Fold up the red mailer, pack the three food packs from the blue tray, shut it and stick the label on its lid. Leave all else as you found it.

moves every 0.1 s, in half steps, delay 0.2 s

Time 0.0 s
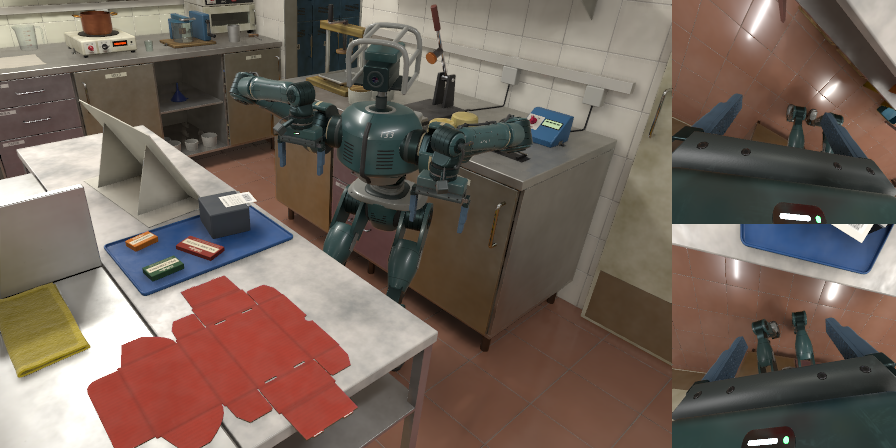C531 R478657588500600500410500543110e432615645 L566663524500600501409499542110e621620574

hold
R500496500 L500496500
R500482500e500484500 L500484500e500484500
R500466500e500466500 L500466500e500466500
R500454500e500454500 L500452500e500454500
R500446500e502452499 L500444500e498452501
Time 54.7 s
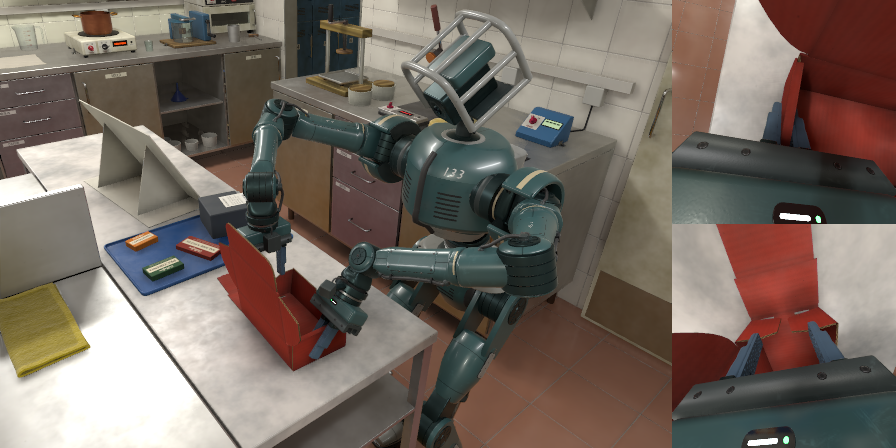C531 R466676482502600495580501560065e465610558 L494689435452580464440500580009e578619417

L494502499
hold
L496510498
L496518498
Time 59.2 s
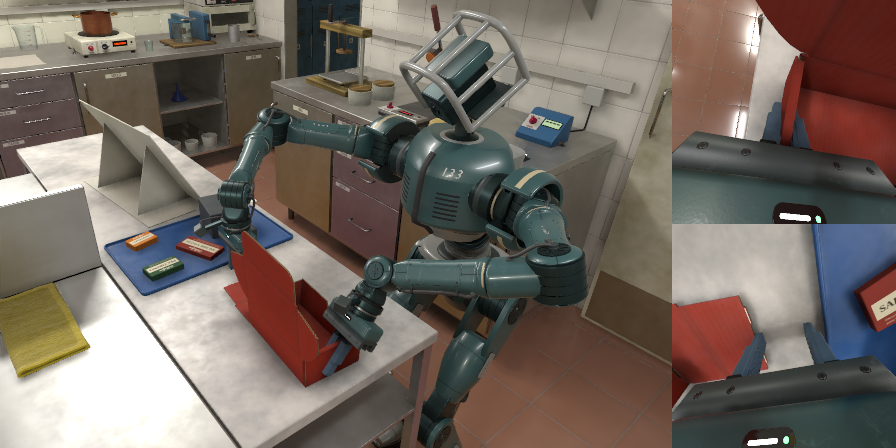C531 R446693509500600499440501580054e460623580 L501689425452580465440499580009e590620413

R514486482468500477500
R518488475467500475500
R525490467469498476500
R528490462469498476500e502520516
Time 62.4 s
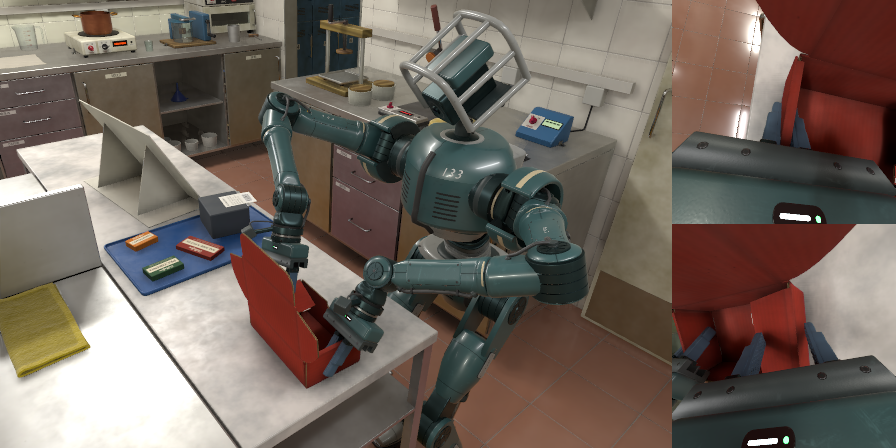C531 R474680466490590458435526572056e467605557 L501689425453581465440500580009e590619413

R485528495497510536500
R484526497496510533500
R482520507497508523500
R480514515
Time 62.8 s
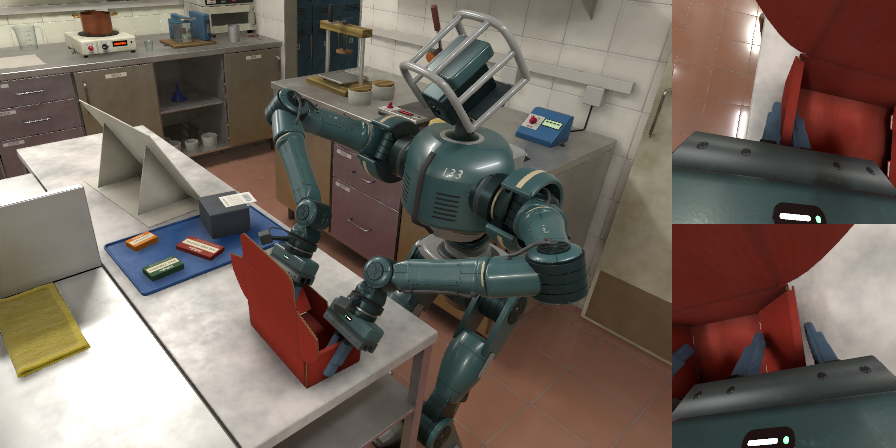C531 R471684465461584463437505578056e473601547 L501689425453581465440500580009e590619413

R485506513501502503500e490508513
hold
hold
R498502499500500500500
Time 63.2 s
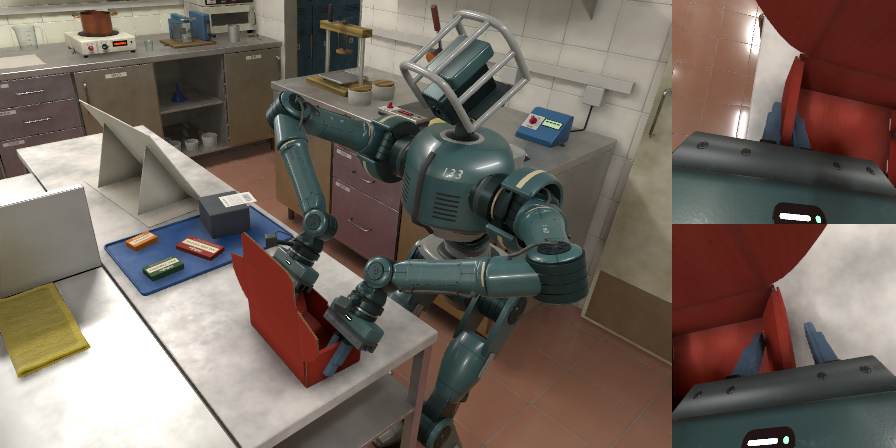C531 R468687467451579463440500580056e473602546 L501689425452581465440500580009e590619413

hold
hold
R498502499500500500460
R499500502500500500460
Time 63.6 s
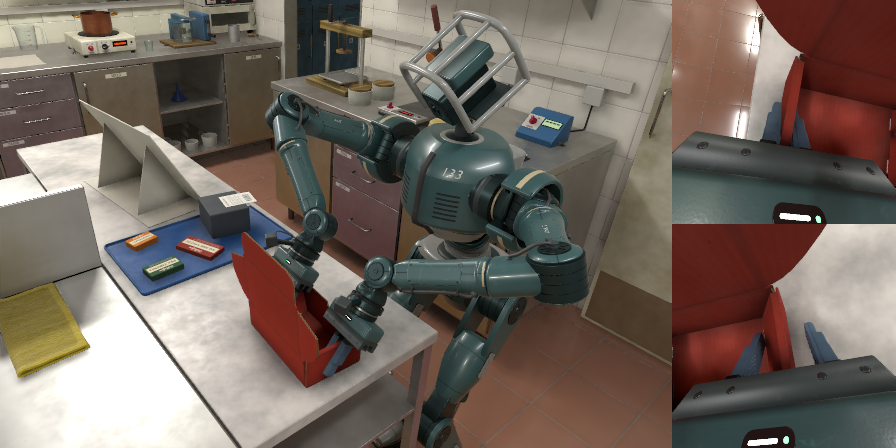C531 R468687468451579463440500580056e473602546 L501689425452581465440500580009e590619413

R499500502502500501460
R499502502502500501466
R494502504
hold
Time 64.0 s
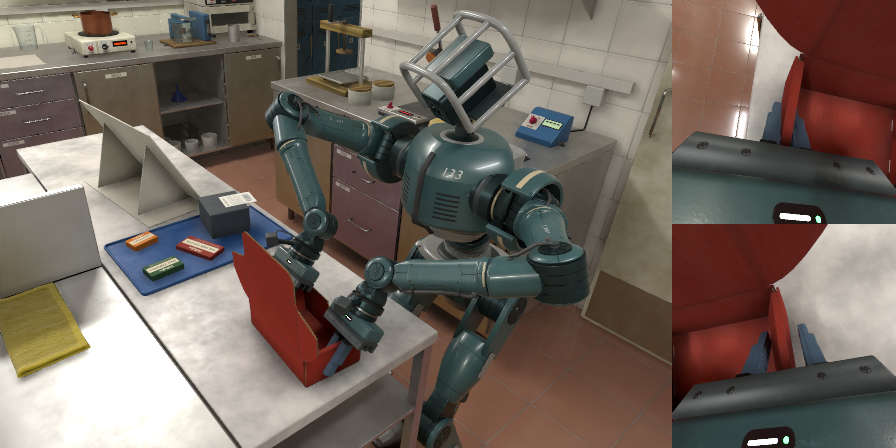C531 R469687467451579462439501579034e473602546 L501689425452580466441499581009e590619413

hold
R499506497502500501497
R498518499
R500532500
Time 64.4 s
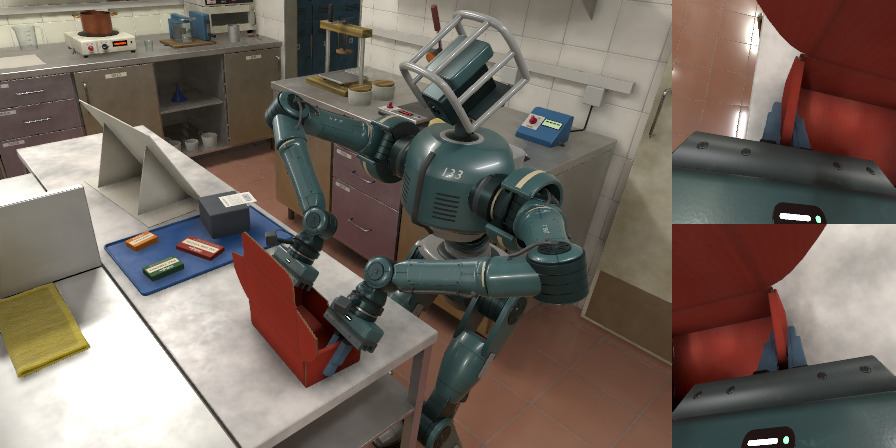C531 R468687468451579463440501580010e473602546 L501689425452581465441499580009e590619413

R501544498e488536493
R501554498e482550496
R501550498e486540498
Re492532494
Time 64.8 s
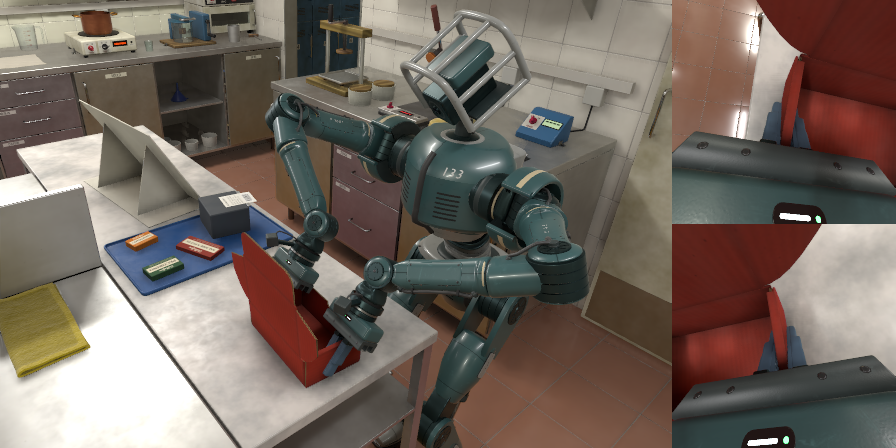C531 R468688468449578463441500581010e472604546 L501689425452581465440499580009e590619413

hold
hold
R499532497 L500514496
R499518497 L500504496496500505500
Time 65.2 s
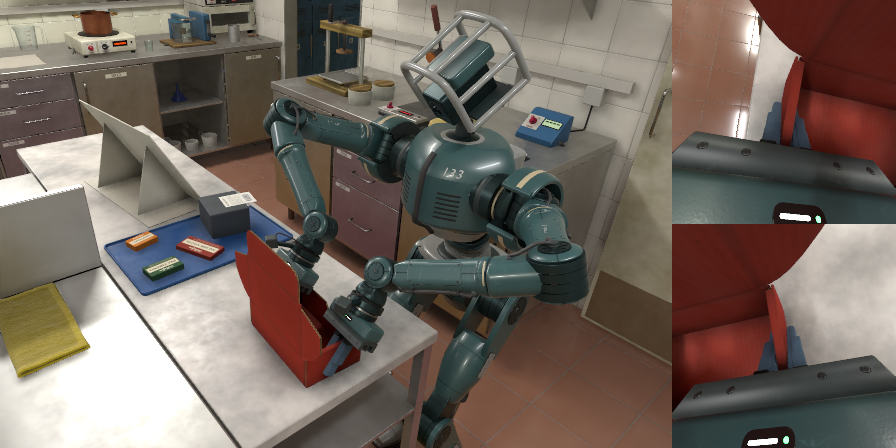C531 R468689468450579464441500581010e471607546 L501689425452581465440499580009e590620413

R499498497499498502500 L500490496
R496480498 L498474499
R487466510497494503500 L498464514496498505500
R479470523499488502500 L497468536499492502500
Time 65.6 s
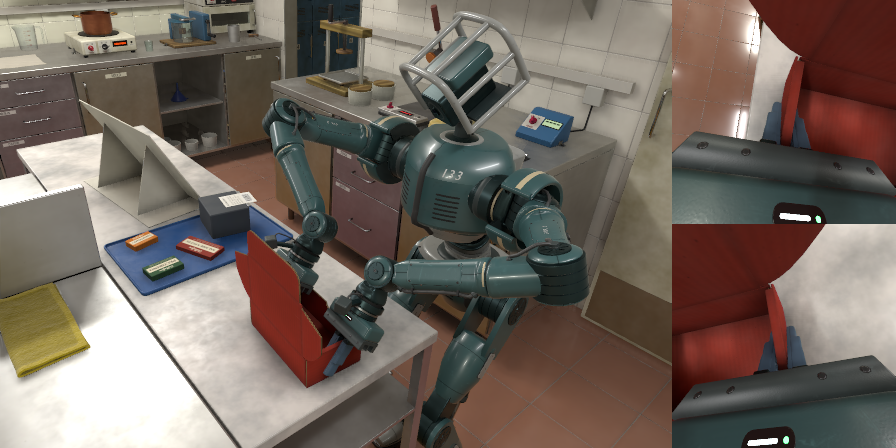C531 R468689468451580464441500581010e471606547 L501689425452580465440500580009e590620413

R469484535500484500500 L496484553499486502500
R466496537502482501500 L497496562500484500500
R472502534502482501500 L497500556499486502500
R478502525502486501500 L500502544502488501500
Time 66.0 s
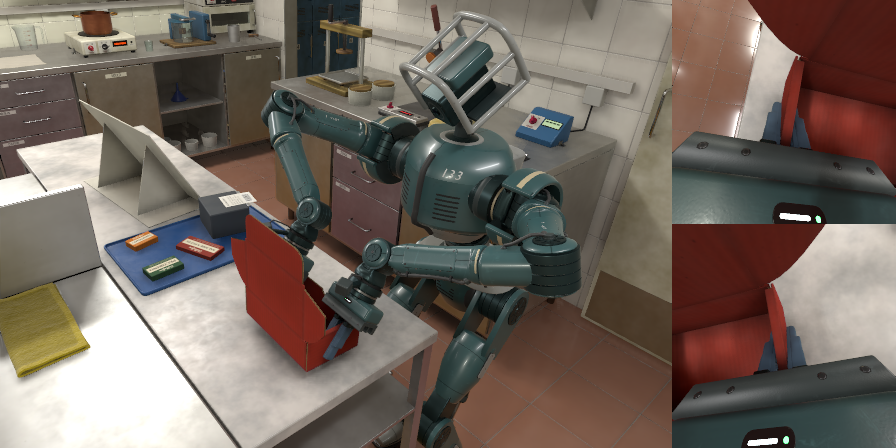C531 R465683472453579460435500576009e469603556 L501683431454579460435500576009e586616415

R487502514e489512526 L501502527
R493502506e493508510
R497502503500500500500 L501502503499502502500
R497502501
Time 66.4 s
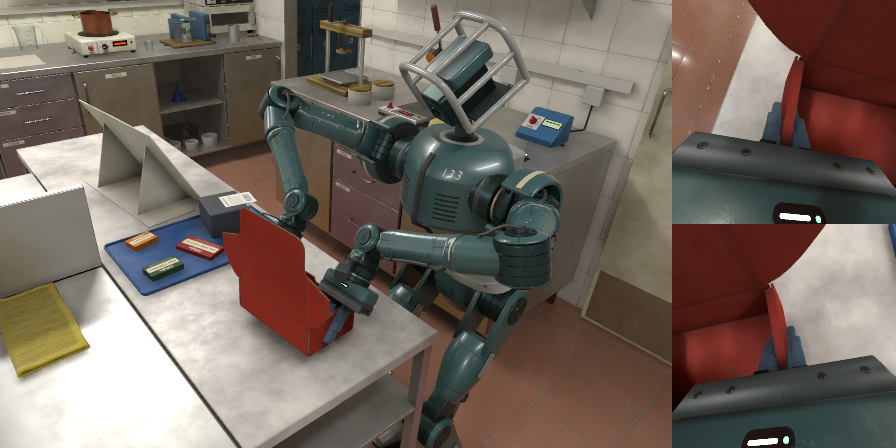C531 R461683477457579455428500569009e466604565 L500683440458579455427500569009e577616418

hold
hold
B500498502
B498494506
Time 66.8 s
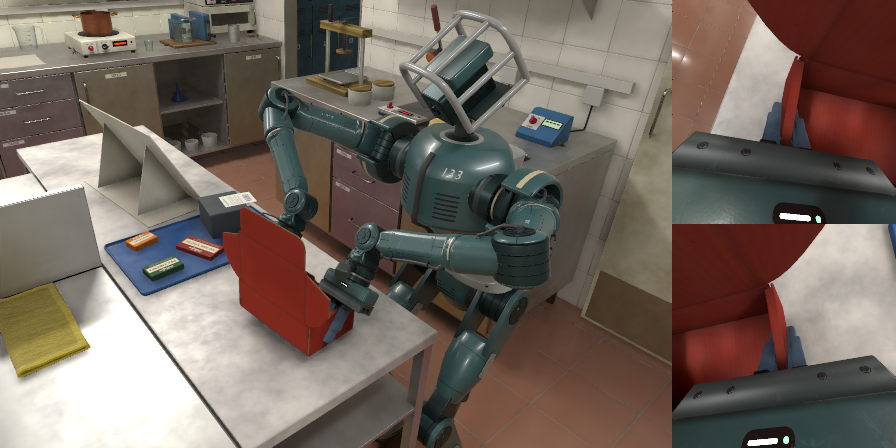C531 R461683477457578455428500569009e466604565 L500683440458579455427500569009e576616418

B497488511
B495483516
B495479520
B494475523
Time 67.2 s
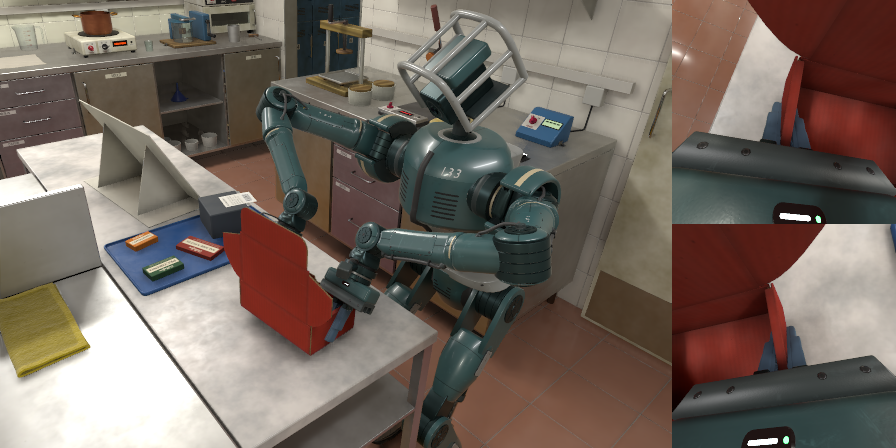C531 R461683478458578454426500567009e464604566 L501683442459579454426500567009e578616420

B493471526
B492468530
B491466532
B491464534
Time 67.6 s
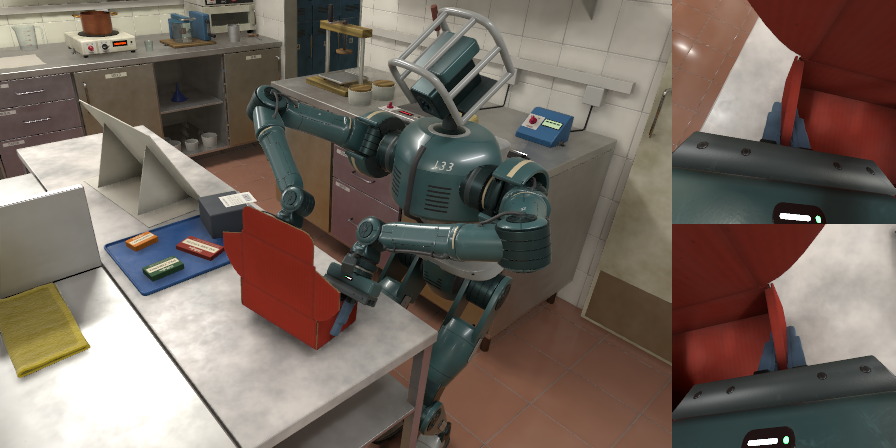C531 R461683480462578451421500562009e458604568 L503683446462579451421500561009e581616430

B491463535
B491462536
B491462536
B491462536
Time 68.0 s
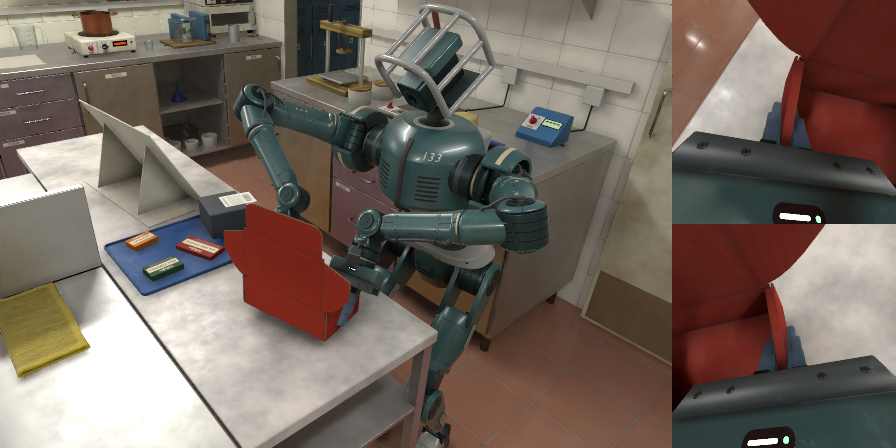C531 R461683482467578447415500553009e450604569 L507683453467579448415500553009e585616445

B491463535
B491465533
B492467530
B493471527
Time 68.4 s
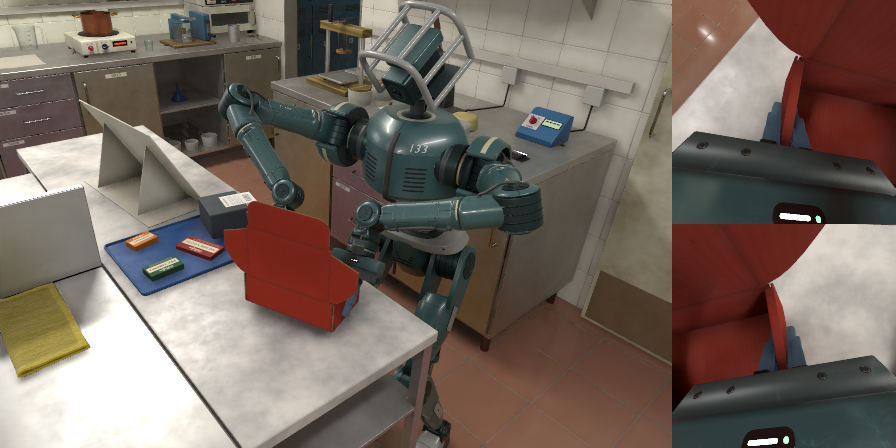C531 R460683484472578444411500545009e440604570 L509683460472579445411500545009e588616461

B494475524
B494478521
B495482517
B497487512
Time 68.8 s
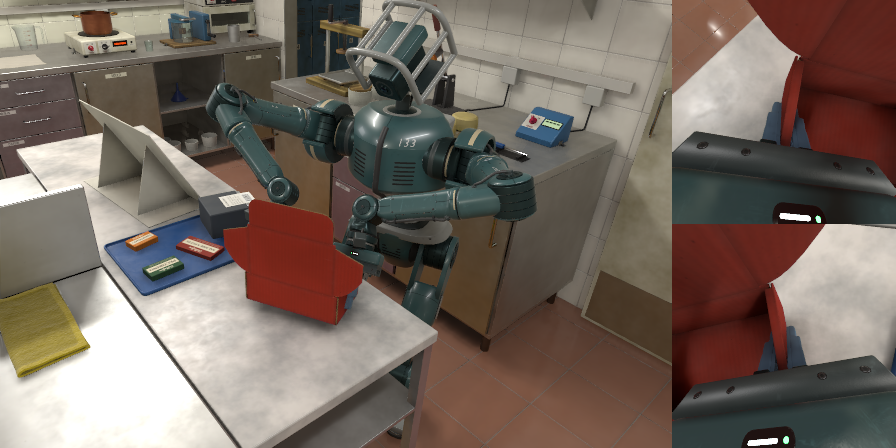C531 R460683486477578442407500537009e432604570 L510683467478579443407500537009e589616473

B498492507
hold
hold
hold
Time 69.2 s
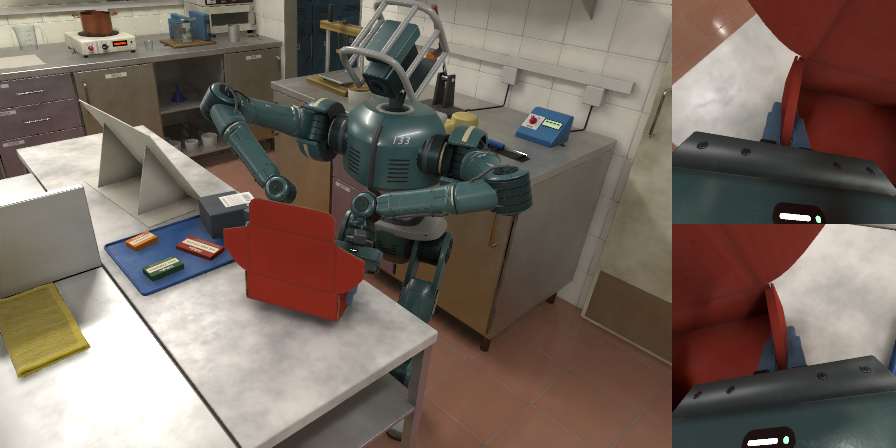C531 R459683487479578442406500534009e429604570 L510683469479579442406500534009e589616479

hold
hold
R500506500500500500500 L501506501500500500500
R501512499 L503512500
R501520499 L503520500
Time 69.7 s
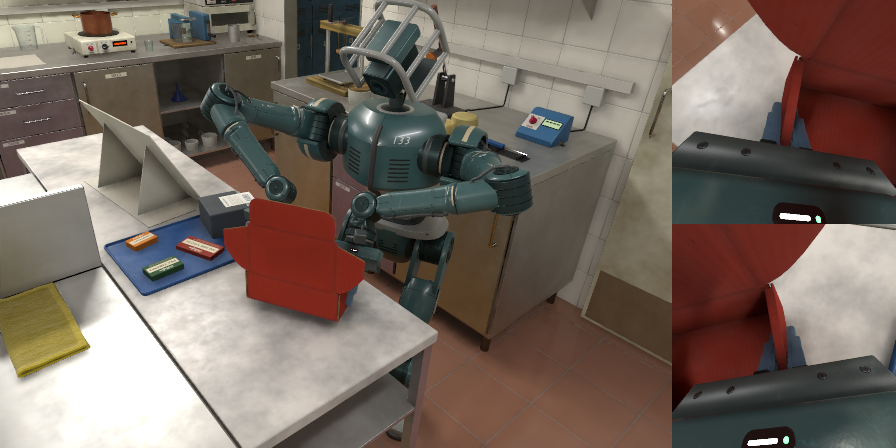C531 R459683487479578442406500534009e429604570 L511683469479579442406500534009e589616479

R500522500501498501500 L504522502
R501522501 L504522502
R500518500 L504516502500500500500
L503508500
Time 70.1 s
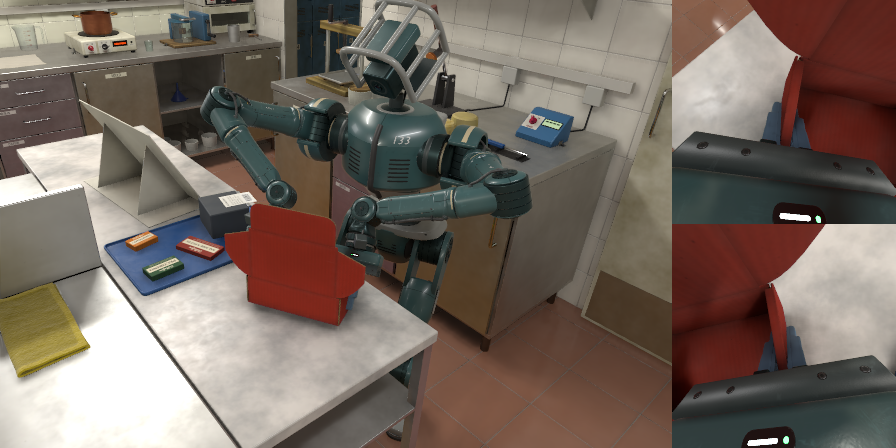C531 R460686487479578442406500534009e429607569 L511687469480579442406500533009e589618479

hold
L501504499
hold
R500500500500500500500 L500500500500500500500
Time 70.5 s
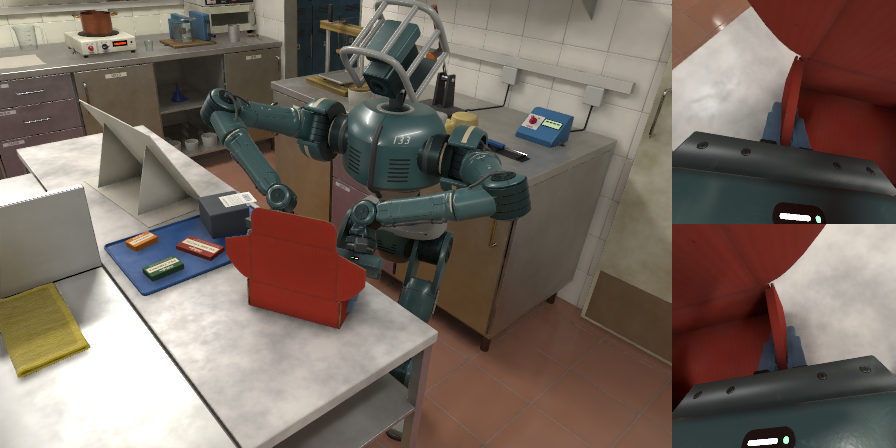C531 R460688487479579442406500533009e429608568 L511688469480579442406500533009e589619479

hold
hold
hold
R500500500500500500540 L500500500500500500519
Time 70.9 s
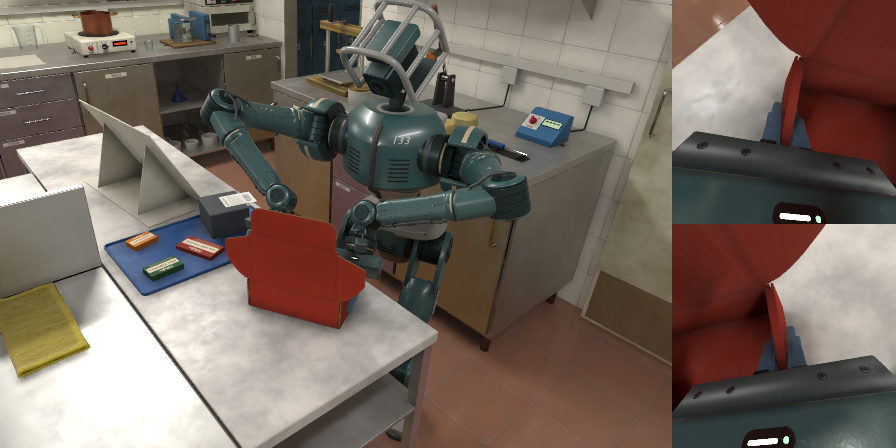C531 R460688487480579442406500533009e429608568 L511689469480580443406500533009e589619479

R500500500500500500540
R500500500500500500540
R500500500500500500540
R500500500500500500540
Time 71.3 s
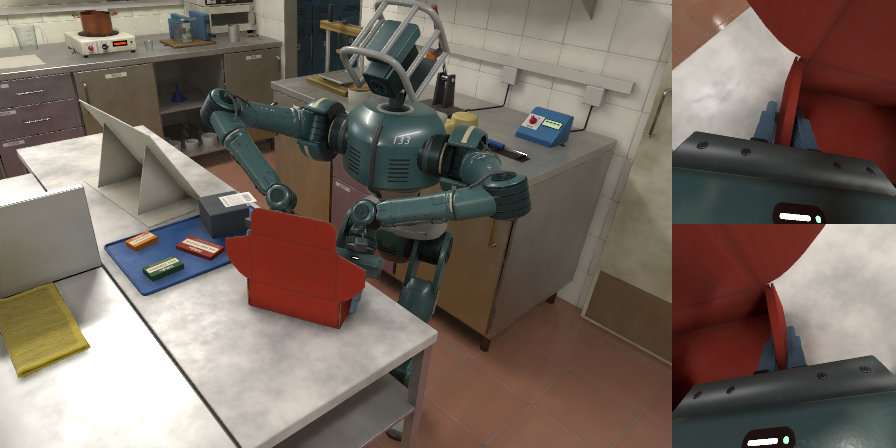C531 R460688487480579442406500534009e429608568 L511688469480579443406500533027e589619479

R500500500500500500540
R500500500500500500540
R500500500499500501540
R500500500499500501540
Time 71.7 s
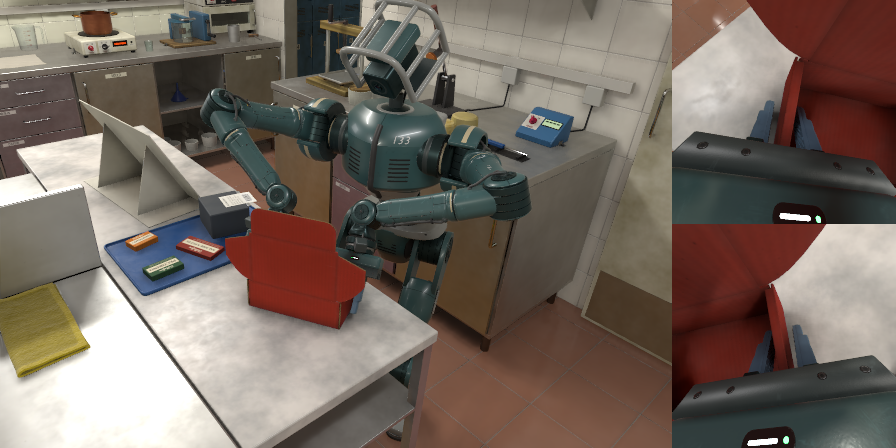C531 R460688487480579442406500534030e429608568 L511688469480580443406500533028e589619479

R500502500500500500535
hold
hold
hold
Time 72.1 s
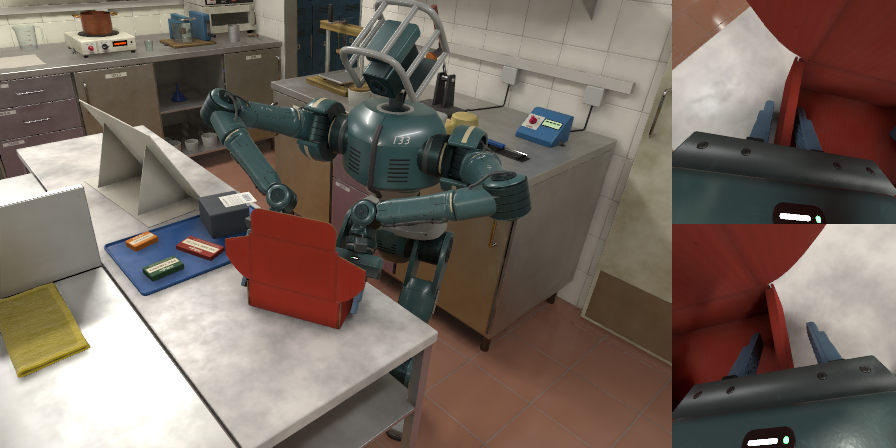C531 R460688487479579442406500534066e429608568 L511688469480580443406500533028e589619479

hold
R500500500
R504484510503498500500 L507484510500500500500
R506464524507498499500 L513464523506500497500
R510438537512500495500 L517436536510500496500
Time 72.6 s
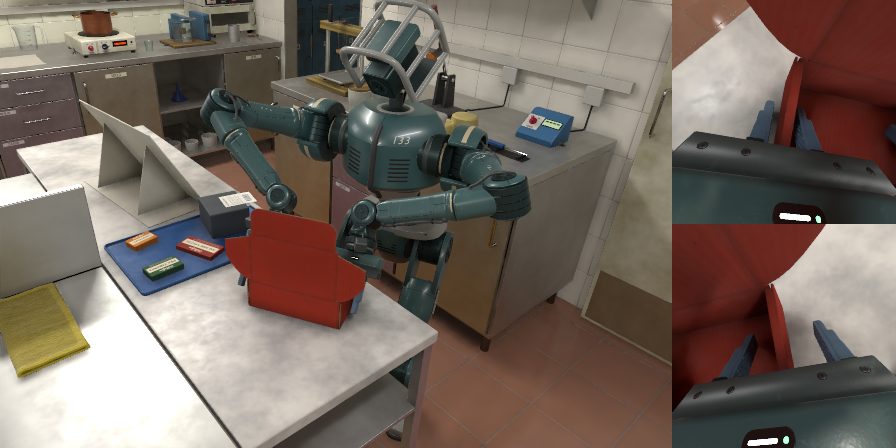C531 R460688487479579442406500534078e429608568 L511688469480580443406500533028e589619479

R511424547516502494500 L521418546516500496500
R492428551523510490500 L528420539523488501500
R467444550530520483500 L537432523528472504500
R440466541538530476500 L541448503532460508500
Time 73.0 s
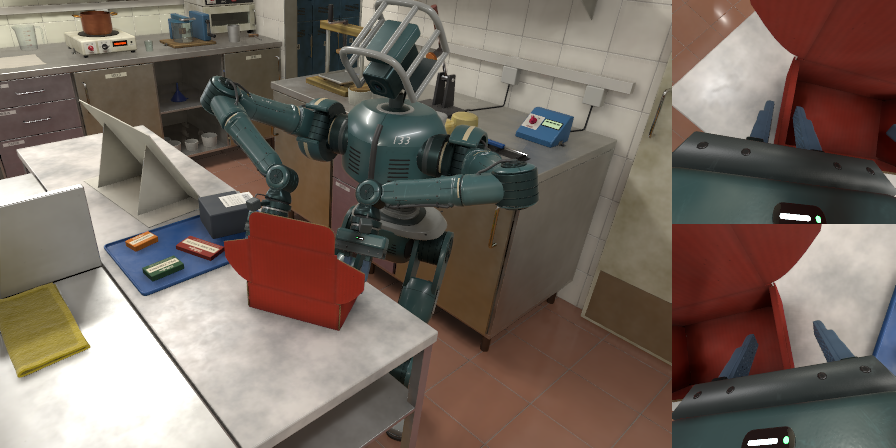C531 R462677494482584448406500533078e428600575 L515676476482584449406500533028e593612480

R421484538544540473500e488506519 L541460492535452514500
R416494539542550472500e490510512 L543466488535448517500
R421496541534556474500e488512514 L544466486533448516500
R426498544525562480500e485512522 L543464488535448514500
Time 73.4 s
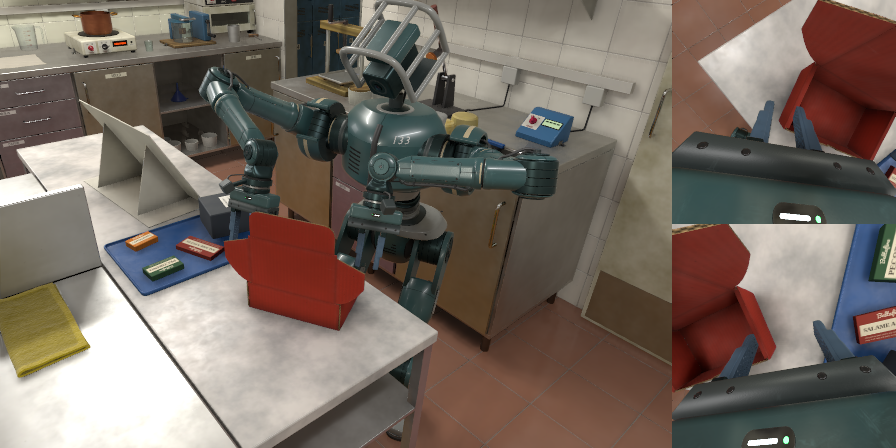C531 R450669504488596476415503553078e426597582 L523664479487593465401489506028e603609482

R433498545516566485500e482514528 L540464487535448514500
R442502546509568492500e477522537 L539466486532448514500
R449504545504570496500e478520542 L536466483531448513500
R451504545501570499500e478524544 L531466477529446511500
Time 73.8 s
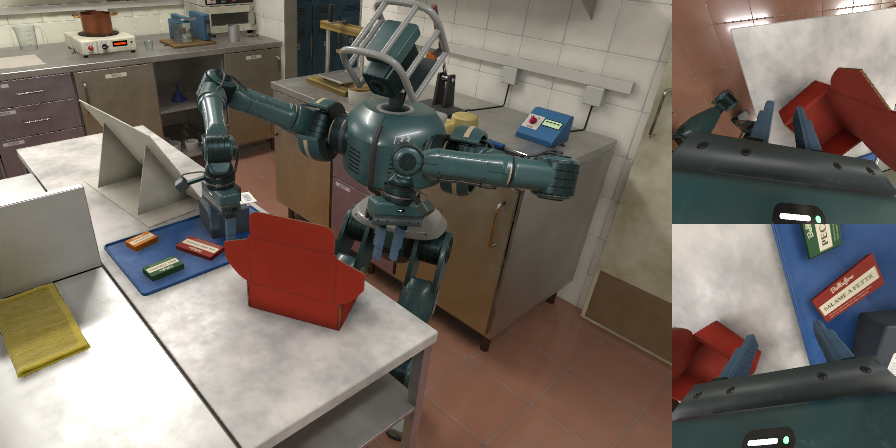C531 R435668513499600498447501585078e423600587 L532657476486598484409482464028e614610485

R451502545500570500500e481522547 L524464470529444511500
R451504545500570500500e485518546 L518466464527444508500
R453502543500570500500e484524545 L514466460527444505500
R460502537500560500500e487524536 L509470462522452504500
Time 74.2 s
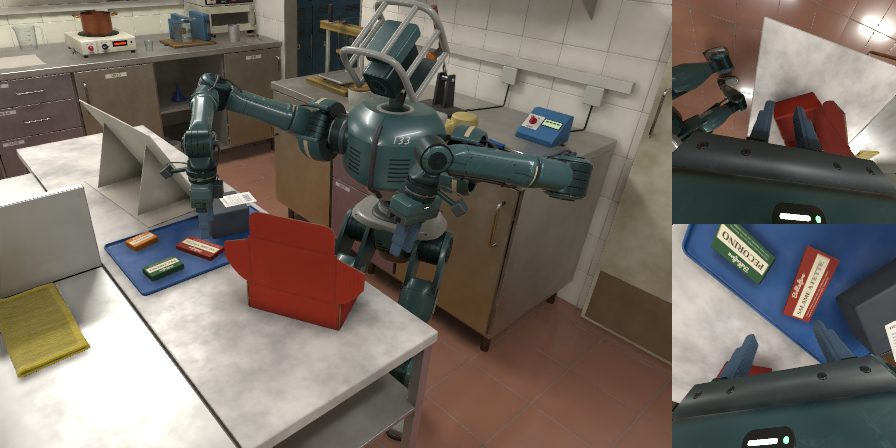C531 R424669523500600500496500600078e418605597 L539649471481598499432486428028e621611487

R468504530500548500500 L506476468517460504500
R481502518501528501500 L504488480510476502500
R493500507
R500500500500502500500 L500500500
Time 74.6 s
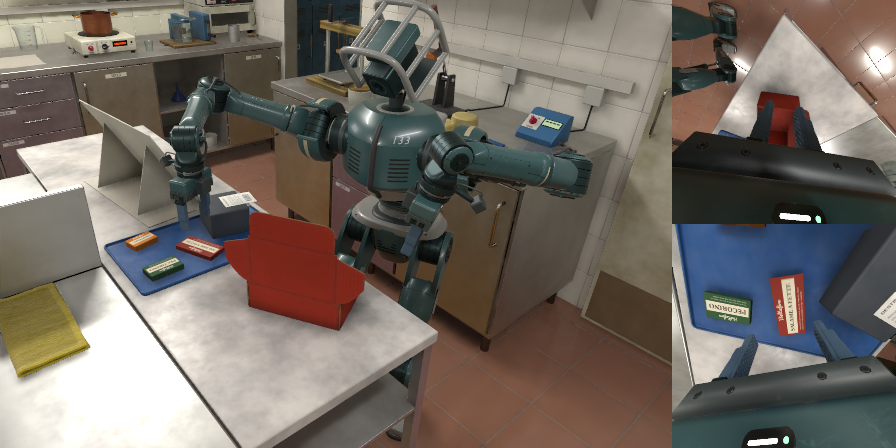C531 R415669531500600500540500592078e415609605 L541643464476597508463499407028e620610487

R500500500
hold
hold
hold
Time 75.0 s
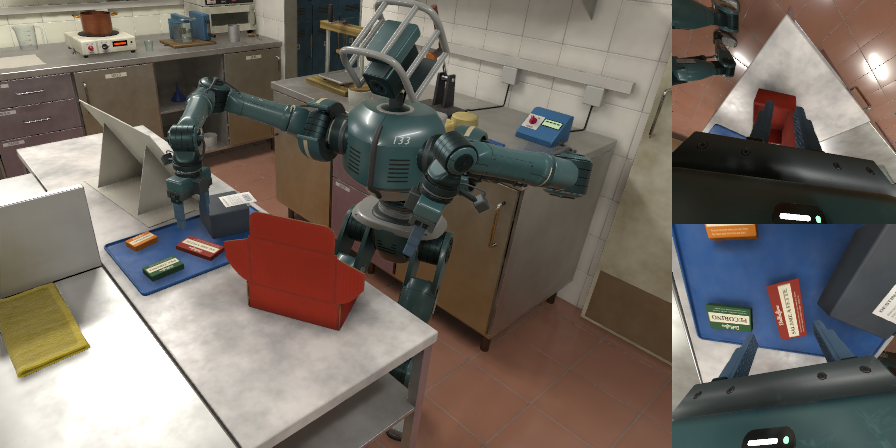C531 R415669532500600500545500590078e415610606 L541642463475597509467500406028e620610487

R501496501 L501500501
R503494503
R503496503
hold
hold
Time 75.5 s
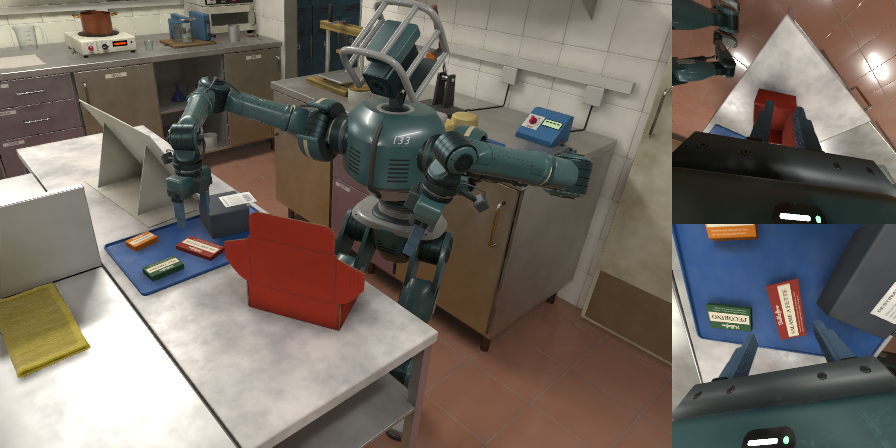C531 R415669532500600500544500590078e415610607 L541642463475597509467500406028e620610487

R521512499500500500496
R538530500
R530562500
R511588500500502500500
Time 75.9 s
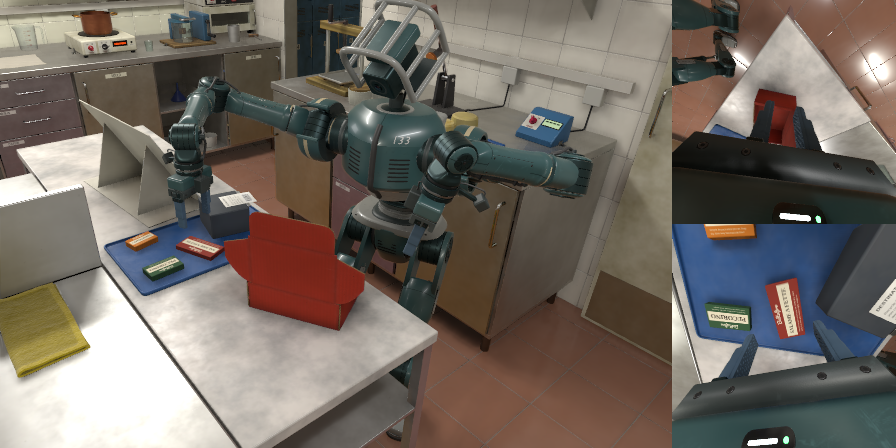C531 R416669532500600500544500590076e415610607 L541642463475597509467500406028e620610487

R500586500 L500500500
R500564500500500500500e493530493
R500542500e495524494
R500528500
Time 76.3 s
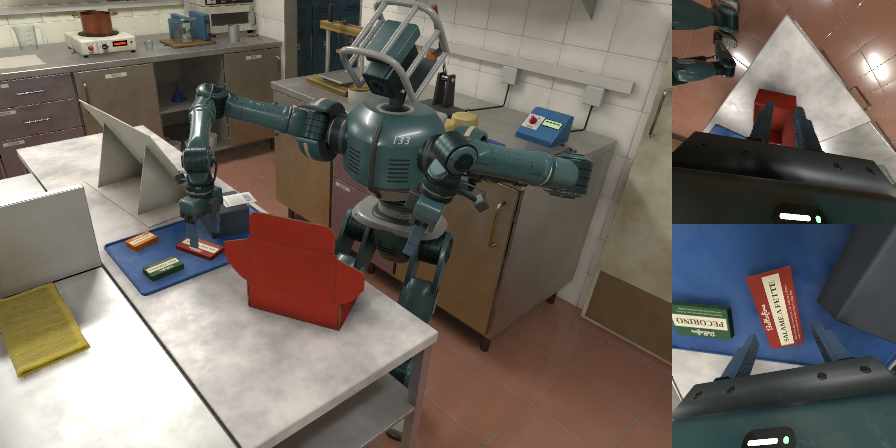C531 R420683532500600500545500589074e414615605 L541642463475597509467500406028e620610487

R499514499
hold
hold
hold
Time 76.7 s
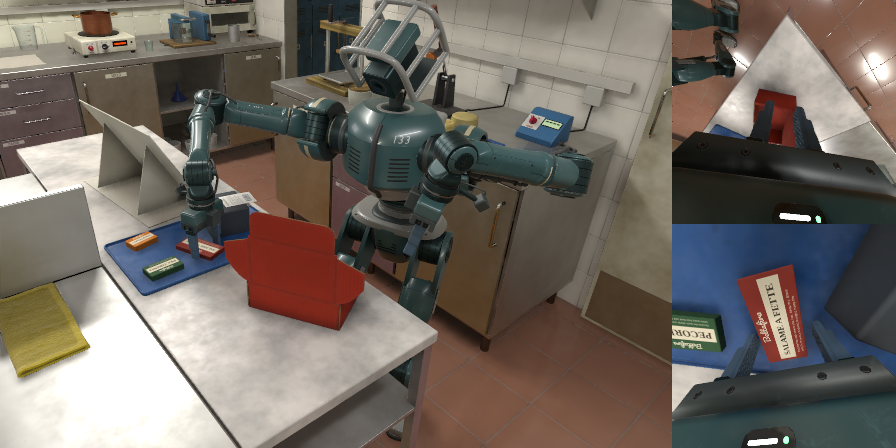C531 R420692532500600500545500589074e413618604 L541642463475597509467500406028e620610487

R500498500500500500481
hold
hold
hold
hold
